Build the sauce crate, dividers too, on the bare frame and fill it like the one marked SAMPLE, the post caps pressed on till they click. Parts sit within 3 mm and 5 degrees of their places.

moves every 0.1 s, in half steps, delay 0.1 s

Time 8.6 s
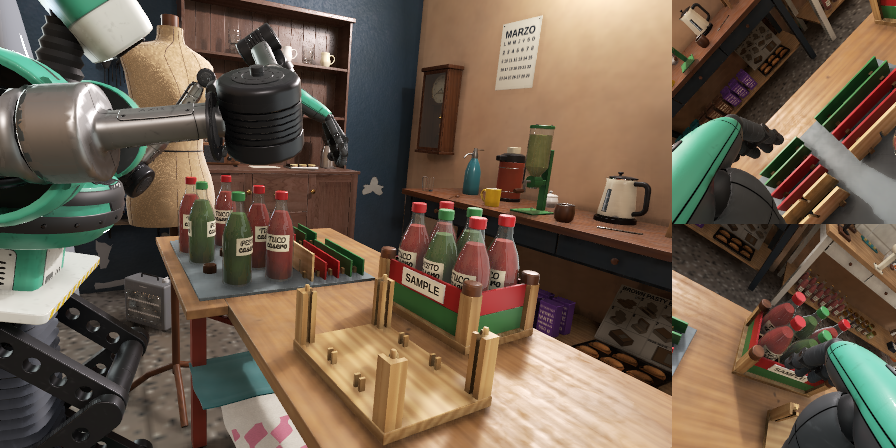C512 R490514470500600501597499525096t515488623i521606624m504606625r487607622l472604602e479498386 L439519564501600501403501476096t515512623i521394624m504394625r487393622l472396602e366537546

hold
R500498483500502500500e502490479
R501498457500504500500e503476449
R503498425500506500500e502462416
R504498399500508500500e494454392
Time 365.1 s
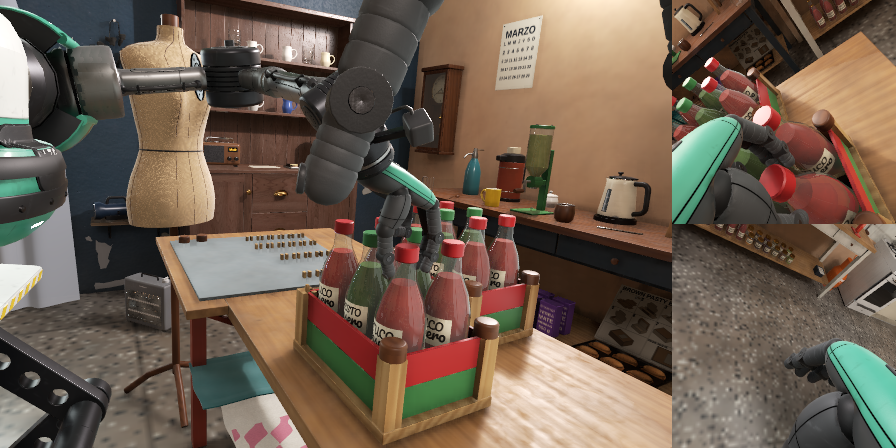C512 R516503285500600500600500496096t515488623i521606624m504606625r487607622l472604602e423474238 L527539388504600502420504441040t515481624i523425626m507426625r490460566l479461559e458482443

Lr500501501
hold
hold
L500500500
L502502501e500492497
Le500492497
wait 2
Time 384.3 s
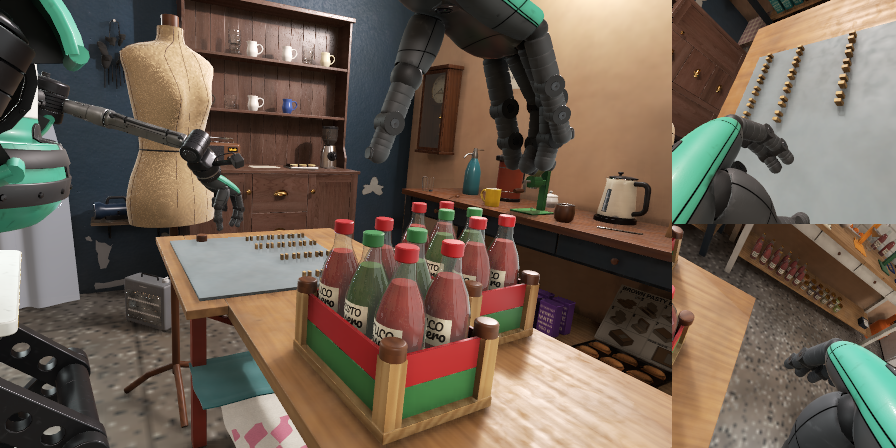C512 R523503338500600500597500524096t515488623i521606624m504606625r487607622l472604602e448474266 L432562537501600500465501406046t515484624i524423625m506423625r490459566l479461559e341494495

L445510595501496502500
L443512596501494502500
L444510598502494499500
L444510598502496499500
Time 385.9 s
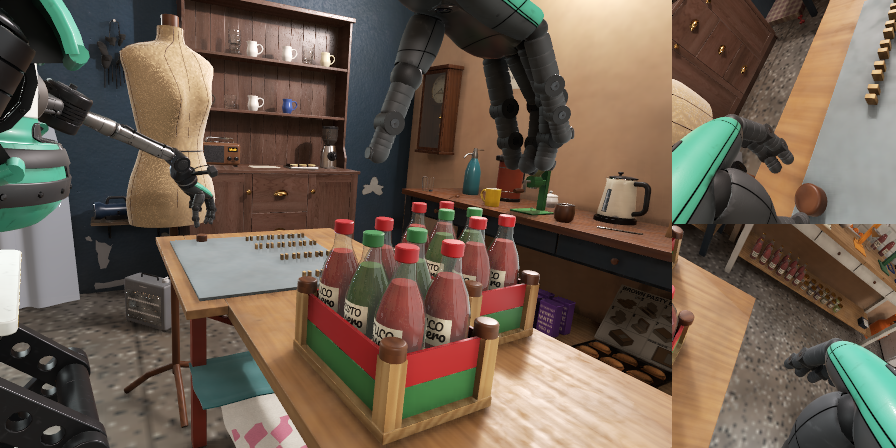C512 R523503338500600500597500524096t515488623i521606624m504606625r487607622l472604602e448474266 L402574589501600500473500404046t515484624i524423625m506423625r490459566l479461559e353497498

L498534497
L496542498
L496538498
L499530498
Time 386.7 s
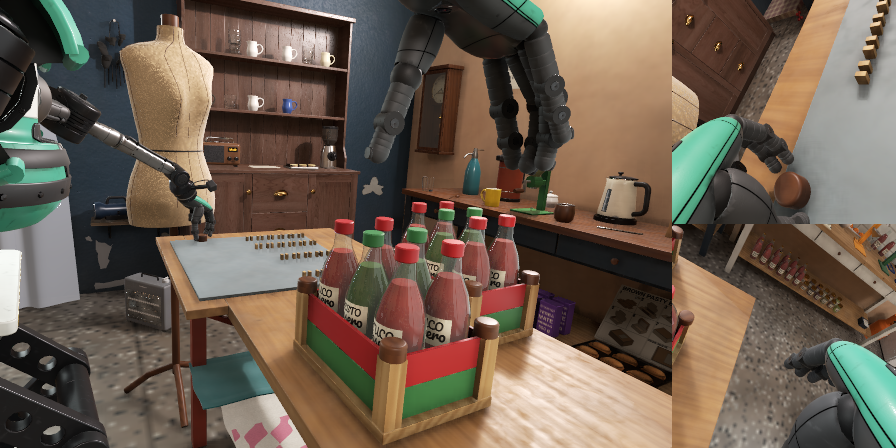C512 R524503338500600500597500524096t515488623i521606624m504606625r487607622l472604602e448474266 L401585589501600500473500404046t515484624i524423625m506423625r490459566l479461559e357501498

Lt500497500i500502500m500503500
Lt500491500i500508500m500508500
Lt500495500i500505500m500505500
Lt501489499i499504500m500504499r500500498l500500499
Lt501500500i500501500m500502500r500501500l501500500
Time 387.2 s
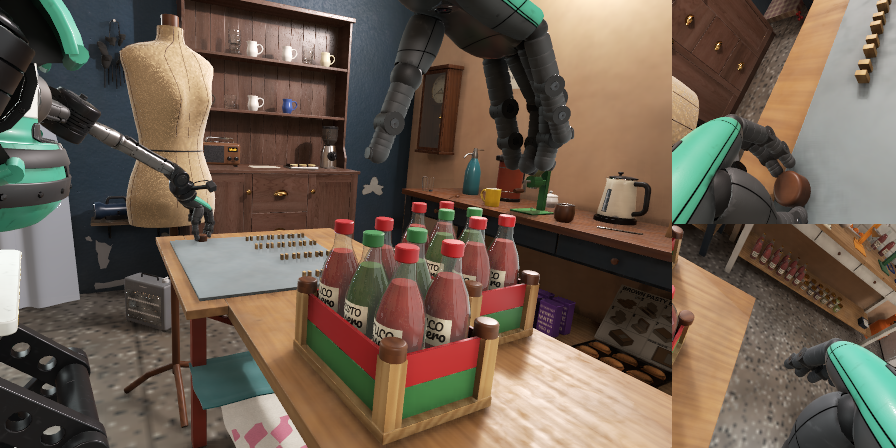C512 R524503338500600500597500524096t515488623i521606624m504606625r487607622l472604602e448474266 L401585589501600500473500404034t515477624i524428625m506429625r490459566l479461559e357501498

Lt500497500i500504500m500504500
Lt500503500m500499500r500500501l500500501
Li500504500m500498500
Lt501487497i499505499m500506498r500499499l500500499
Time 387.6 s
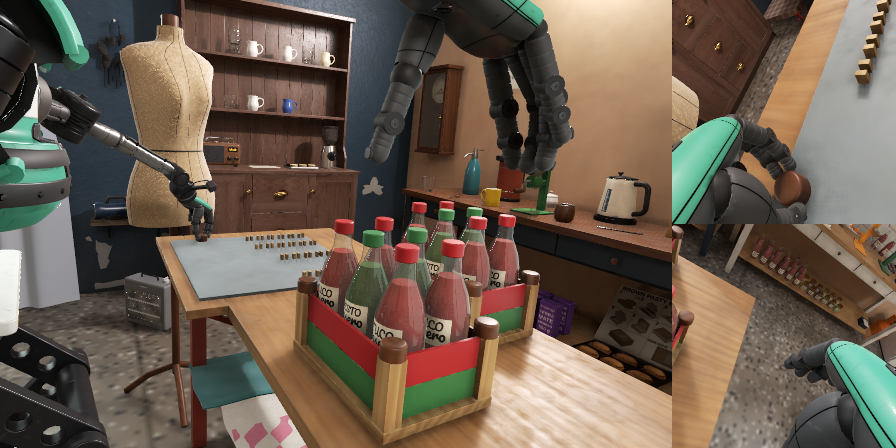C512 R524503338500600500597500524096t515488623i521606624m504606625r487607622l472604602e448474266 L401585589501600500473500404030t515476624i524431625m506430625r490460566l479461560e357501498

Lt502472492i499511497m499514496r500500497l501500497
Lt502475493
Li499512496r500500497l501500497
Lr500500497l501500497
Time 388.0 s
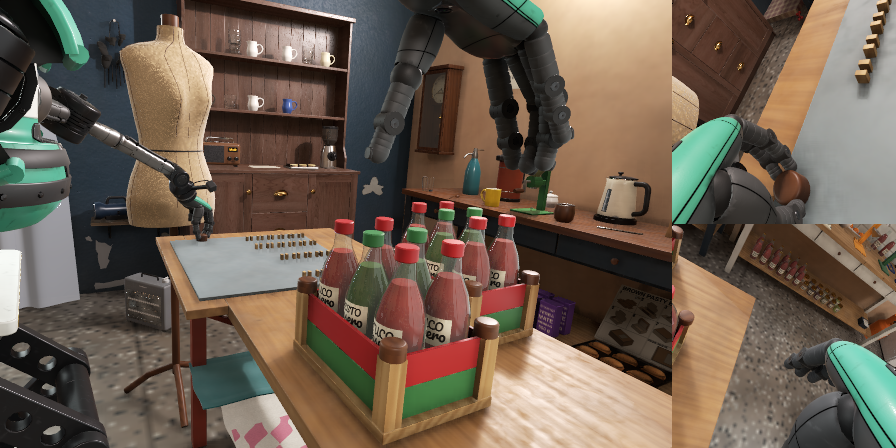C512 R524503338500600500597500524096t515488623i521606624m504606625r487607622l472604602e448474266 L401585589501600500473500404025t515472624i524433625m505432625r490460563l479461557e357501498

Lt501480493i498510497m500511496
Lt501481494i498508498m501509497r500500497l500500498
L500496500t501484495i499507498m501508497r499500497l500500498
L502476499i499507498
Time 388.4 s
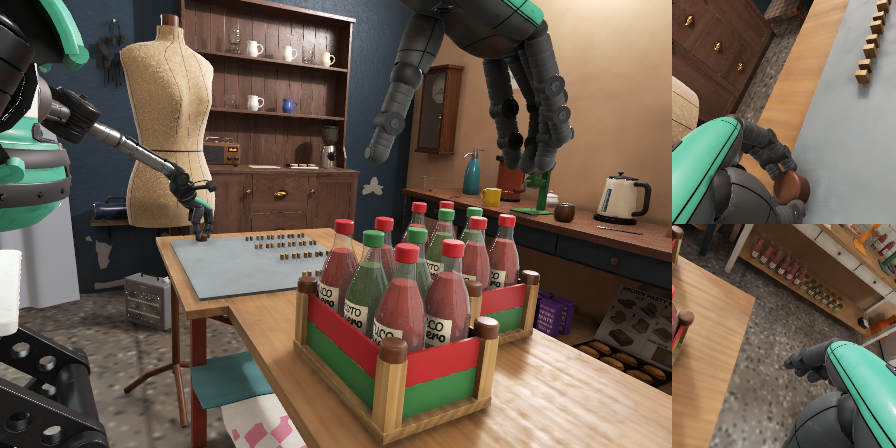C512 R524503338500600500597500524096t515488623i521606624m504606625r487607622l472604602e448474266 L401585589501600500473500404025t515473624i523433625m506432625r491460560l479461554e357501498

L505454494500502500500t501485496m500508497r500499497l500499498
L521442478502506499500r500499498
L536442457500512500500
L557456438500516500500t501483495r500499499l500499499
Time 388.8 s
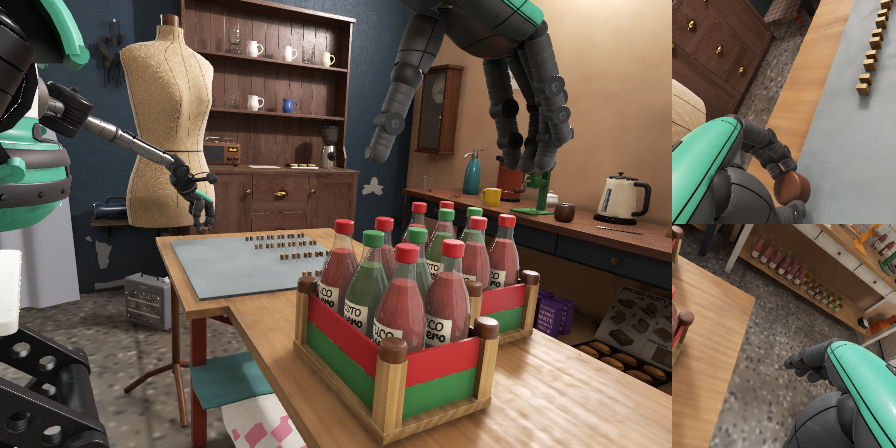C512 R523503338500600500597500524096t515488623i521606624m504606625r487607622l472604602e448474266 L404576586501600501471501404025t515473624i524433625m506432625r490459557l479460552e350497497

L569472424500520500500t501481494i499509498m500510497
L576484417500522500500t502478493i498510497m499511496r500499499
L573486416497522500500t502476492i498511497m499512496r499499499l500499500e492488499
L574484418497522500500
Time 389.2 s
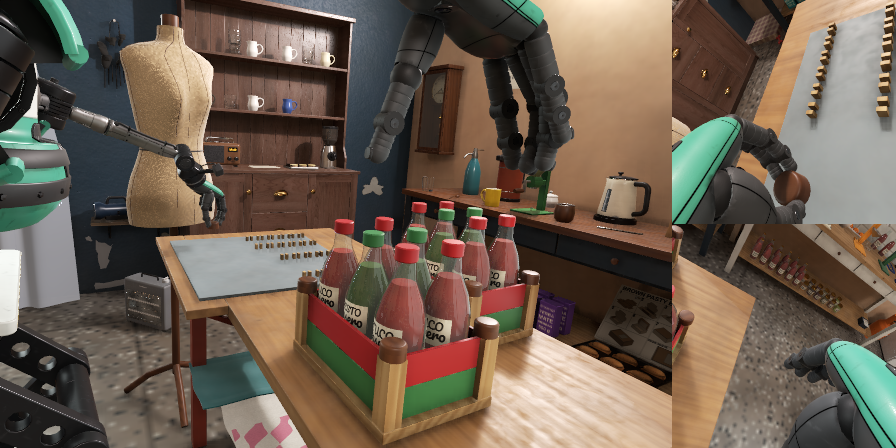C512 R524503338500600500597500524096t515488623i521606624m504606625r487607622l472604602e448474266 L419570568501600501456501410025t515473624i523433625m506432625r490458556l478459551e345495496

L576484417497522500500t502477493r499498499
L575486415500522500500t501481494i499509497m500510496
L573484416500522500500t501480493i499510497
L574484418500522500500
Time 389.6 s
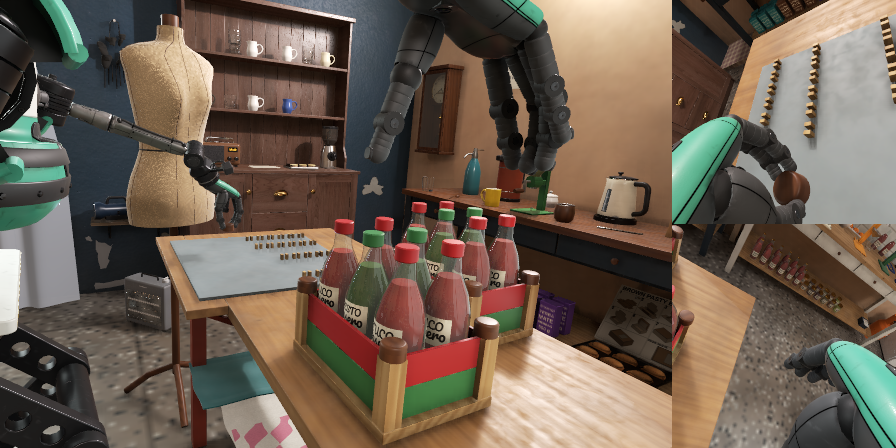C512 R524503338500600500597500524096t515488623i521606624m504606625r487607622l472604602e448474266 L433567553501600501444502417025t515473624i523433625m505432625r489457556l478458551e346494497

L576484417498524501500t501480494i499509498
L576484417497524500500t501483495i499508498m501509497e530490508
L574484418499522498500t501484496i499507498m501508497e539488509
L574484418500520500500t500486496
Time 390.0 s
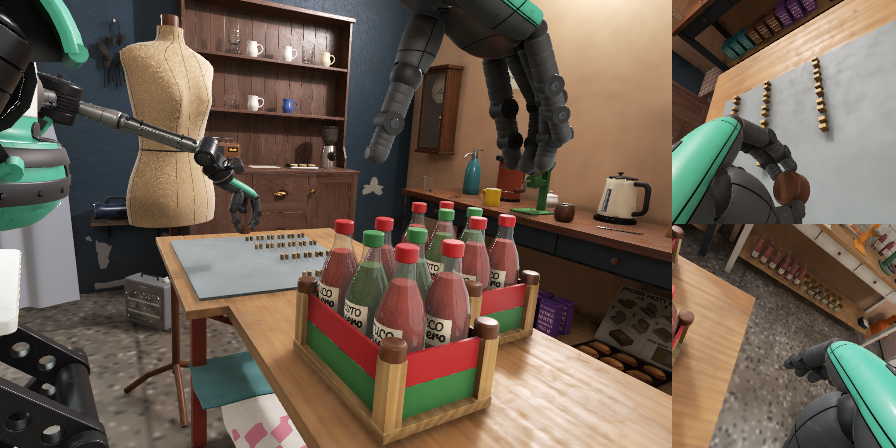C512 R524503338500600500597500524096t515488623i521606624m504606625r487607622l472604602e448473266 L448564536501600501431501427025t515473624i524433625m506432625r489457556l478458551e353492498

L573486416500522500500i499506498m500507497
L576482417499522498500
L574484418499522498500t501485496
L574484418500522500500t502482495i498508498m499509497e564486504
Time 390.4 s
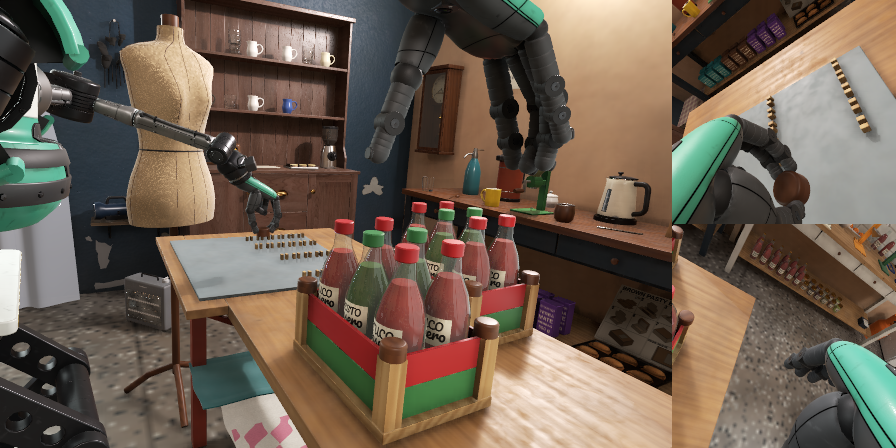C512 R524503338500600500597500524096t515488623i521606624m504606625r487607622l472604602e448474266 L463561519501600501421501439025t515473624i524433625m507432624r489457556l478458551e363491500

L574484418500522500500t502480494i498509498m499511497
L576482417500522500500t502479493i498511497m500512496
L573484416498522501500m500512496
L574484418500522500500t502480494i499510497e572492491
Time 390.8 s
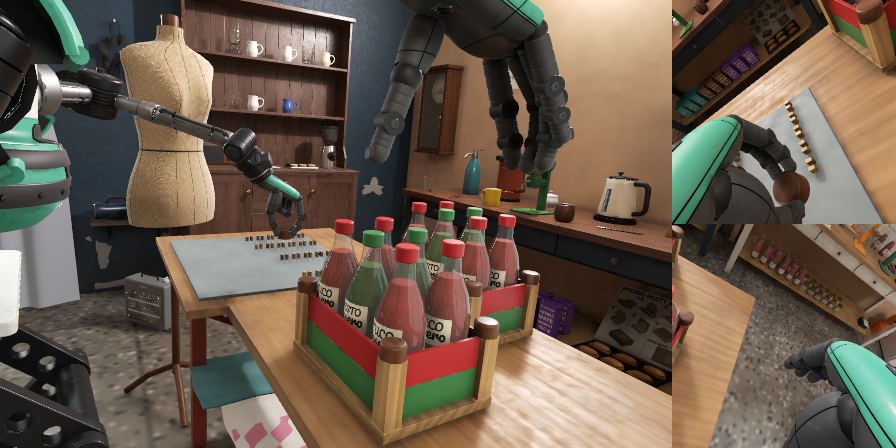C512 R524503338500600500597500524096t515488623i521606624m504606625r487607622l472604602e448474266 L481557500500600501411501453025t515473624i523433625m506432625r489457556l478458551e377489499

L574484418499522498500m500511496e571488486
L574482418499522498500e575488481
L575482415499522498500i499509498
L573484416500522500500t501483495i499508498m500510497
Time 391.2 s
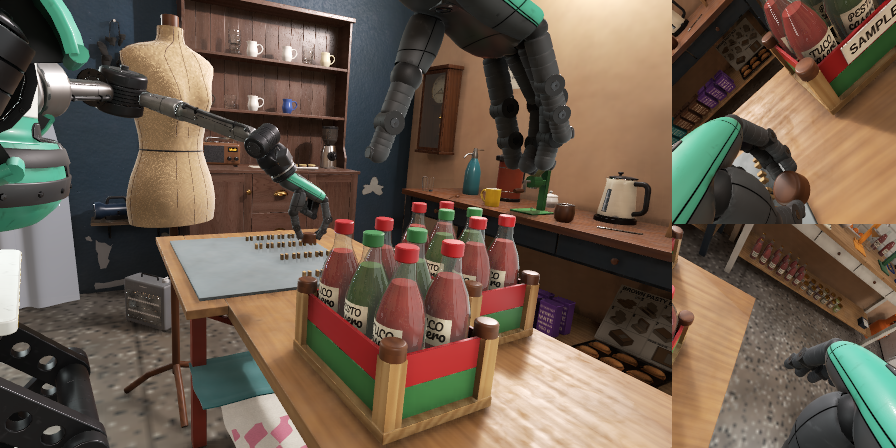C512 R524503338500600500597500524096t515488623i521606624m504606625r487607622l472604602e448473266 L494554485501600500406501466025t515473624i524433625m506432625r489457556l478458551e392487495

L574484418502522499500
L574484418500522497500t501484496m499509497e577498463
L573484416499522498500t501483495m499510496e573496458
L574484418500522500500t501481495i498509498m500511496e571500452
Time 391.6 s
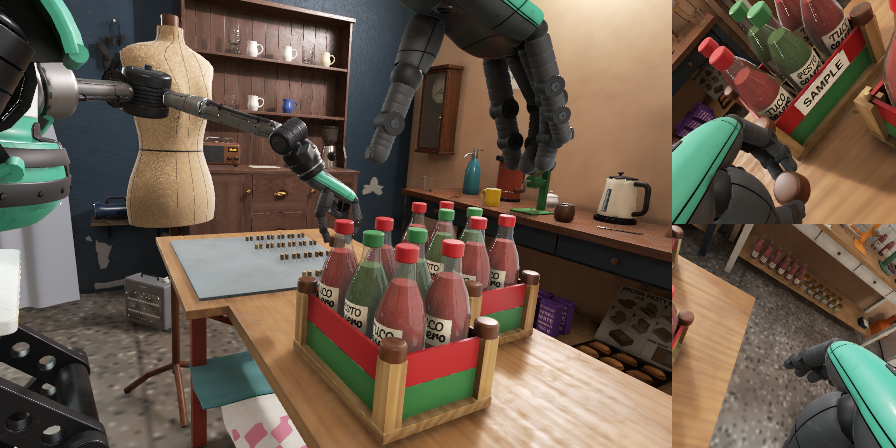C512 R524503338500600500597500524096t515488623i521606624m504606625r487607622l472604602e448474266 L509551468501600501402501481025t515473624i524433625m506432625r489457556l478458551e408487487

L574484418500522500500t502479494m500511496e574506445
L571492420499520498500t502478493i498510497m500512496e566510444
L562504429500518497500t502479493m500511496
L541522454500512497500t502480494i499509497
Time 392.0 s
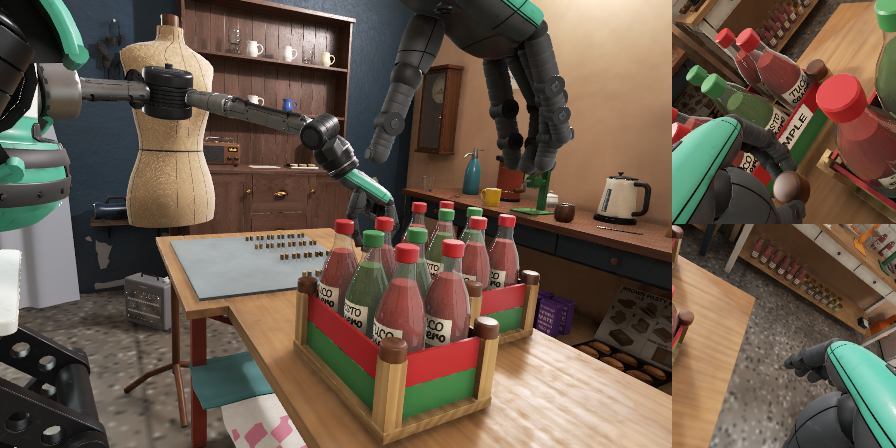C512 R524503338500600500597500524096t515488623i521606624m504606625r487607622l472604602e448474266 L526549449500600500400500498025t515473624i523433625m506432625r489457556l478458551e422489476

L519534479t502481494i499509498
L505526497499502498500t501481494
L500510500t500487497i499505499m499507498
Lt500488497
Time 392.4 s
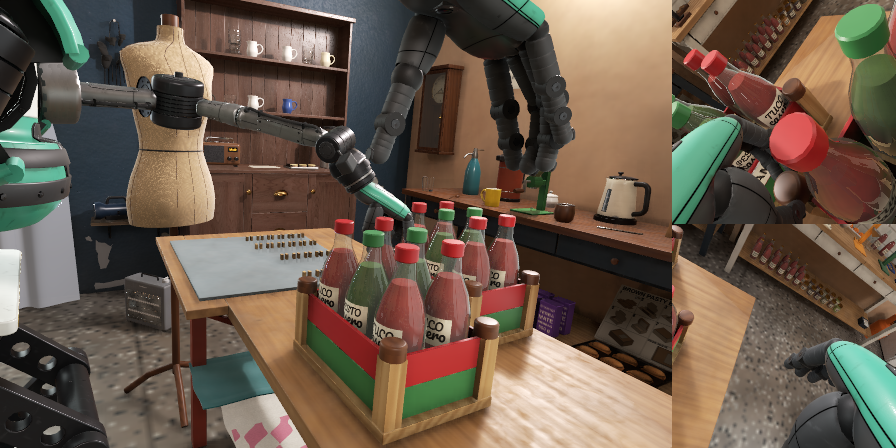C512 R524503338500600500597500524096t515488623i521606624m504606625r487607622l472604602e448474266 L528554446501600500400501501025t515473624i524433625m506432625r489457556l478458551e424492473

Lm500507498
Lt501489497
hold
L500500503i499505499
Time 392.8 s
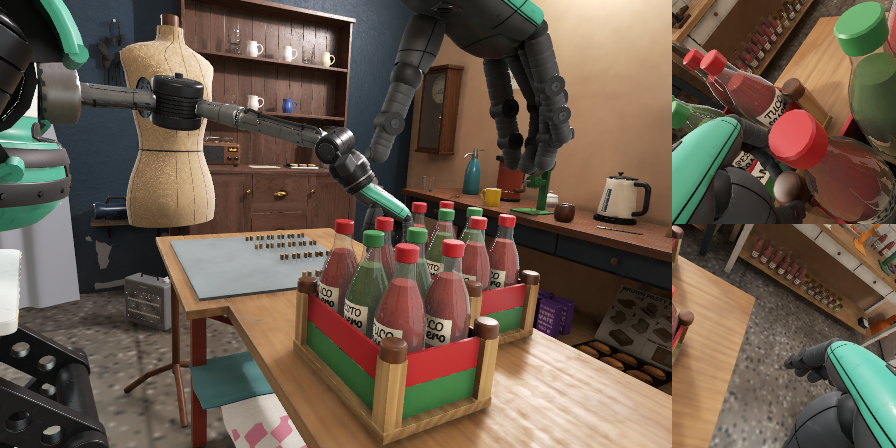C512 R524503338500600500597500524096t515488623i521606624m504606625r487607622l472604602e448474266 L528554446501600500400501501026t515474624i524433625m506432625r489457556l478458551e424492473

Lt501488497
Lt501486496i499506498
Lm500508497
hold
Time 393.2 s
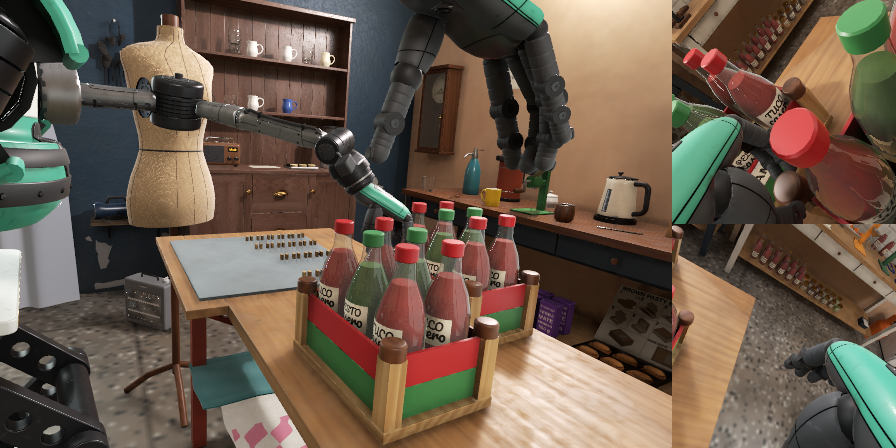C512 R524503338500600500597500524096t515488623i521606624m504606625r487607622l472604602e448474266 L528554447501600500400501501026t515473624i524433625m506432625r489457556l478458551e424492473

Lt501485496
L497502500t501483495i499507498m499509496
L499504498t501482495
L499508498501500502500
L498508497t501481495i499508498m500510497
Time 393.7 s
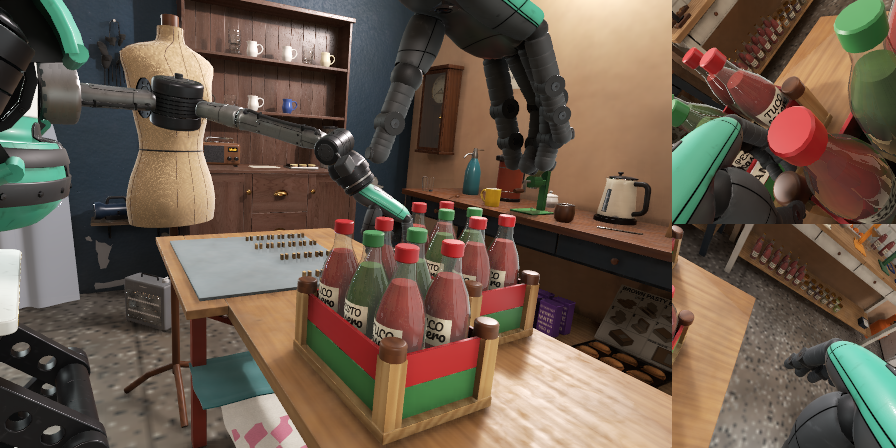C512 R524503338500600500597500524096t515488623i521606624m504606625r487607622l472604602e448474266 L528555446501600500400501501025t515473624i524433625m506433624r489457556l478458551e424493473

L499508498
L500506500
L501504502
L502504503t501483495i499507498m500509496
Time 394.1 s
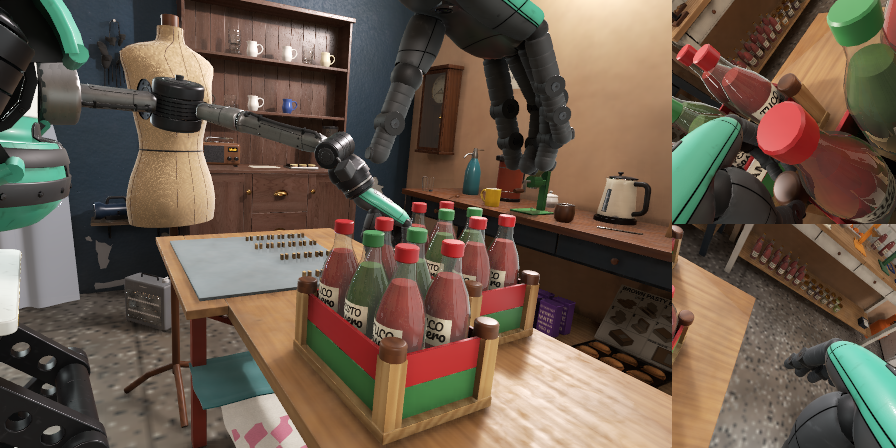C512 R524503338500600500597500524096t515488623i521606624m504606625r487607622l472604602e448474266 L528557446500600501400500501025t515473624i524433625m506432625r489457556l478458551e424493473

L501506502t501485496m500509497
L500506500i499506499
L500508500t501478493i498510498m500512496
L500508500t502474491i498512497m500514495
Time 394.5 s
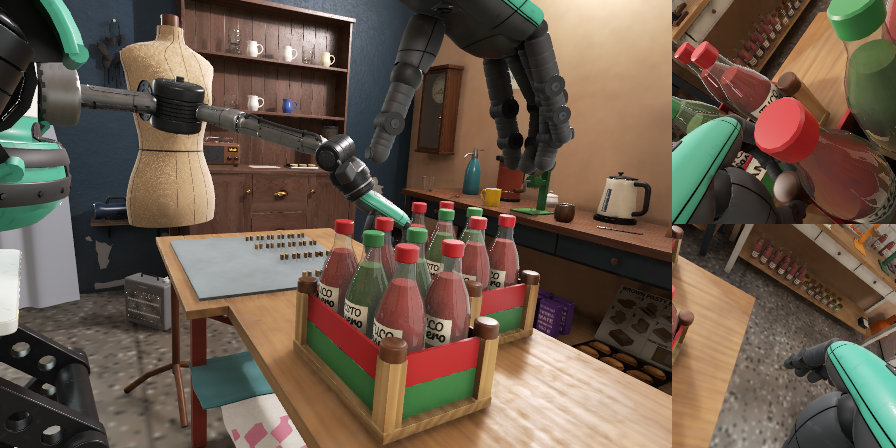C512 R523503338500600500597500524096t515488623i521606624m504606625r487607622l472604602e448474266 L528558446500600501400500501025t515473624i524433625m506432625r489457556l478458551e425494472

L500510500t502470488i498514495m500516493
L500510500t502473490i498512496m500514494
L498510501
L498512501
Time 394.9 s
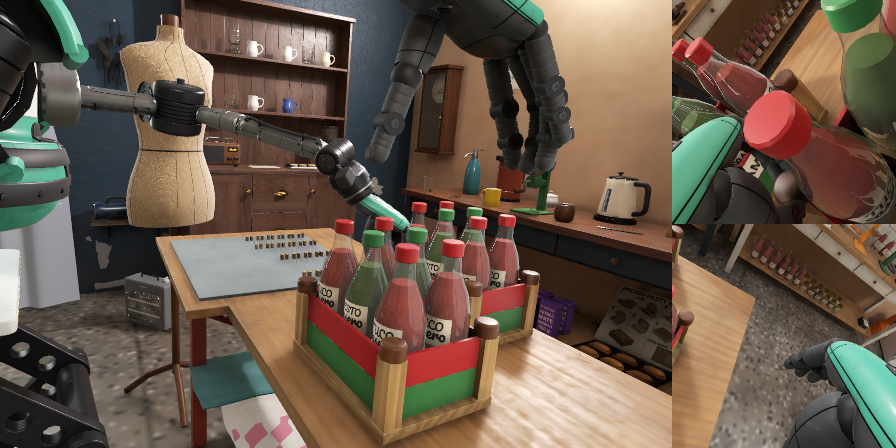C512 R523503338500600500597500524096t515488623i521606624m504606625r487607622l472604602e448474266 L528559446501600501400501501024t515473624i524434625m507433625r489457556l478458551e425495472

L498516501t502470488i498514496m499515494
L498518501500500500500t503466486i498516495m499517493
Lt504463484i498518494m499519492
Li497517494
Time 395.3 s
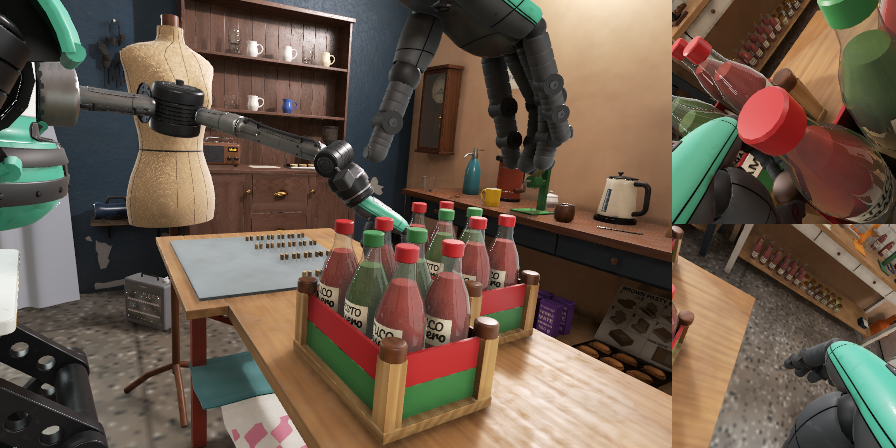C512 R523503338500600500597500524096t515488623i521606624m504606625r487607622l472604602e448474266 L528560446502600500400502501024t515472624i524434625m506433624r489457556l478458551e425495472

L501516502
hold
hold
L500508503
L500500503t503471489i499513496m500514494
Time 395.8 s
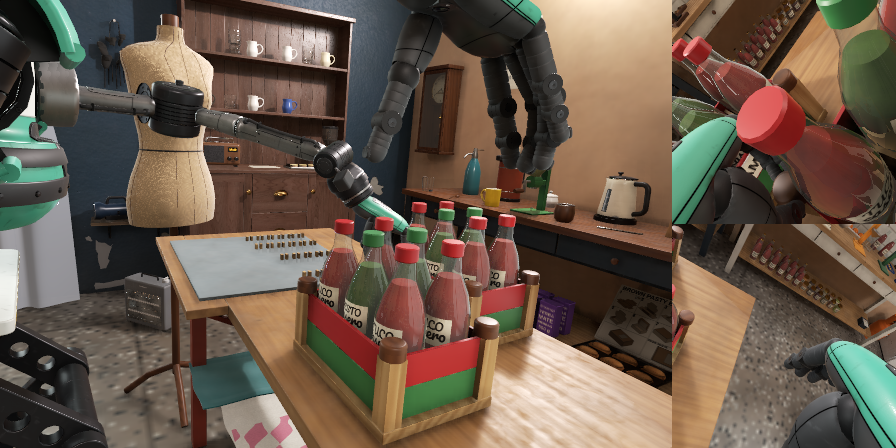C512 R523503338500600500597500524096t515488623i521606624m504606625r487607622l472604602e448474266 L528560446502600500400502501024t515473624i523434625m506433624r489457556l478458551e425495472

Lt501490498i499505499m500505499
L500500503t500501500i500499500m500499500
L498492501
L500486503
